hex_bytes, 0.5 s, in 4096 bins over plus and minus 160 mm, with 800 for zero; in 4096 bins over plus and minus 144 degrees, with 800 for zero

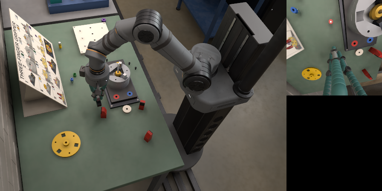R -79 1068 705, -1 100 0, 64 0 77, 17. Base. Camera 1138, 10 82 56, 99 -12 0

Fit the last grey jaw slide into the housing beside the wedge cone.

931B3D4E17FC805532ECF800800800
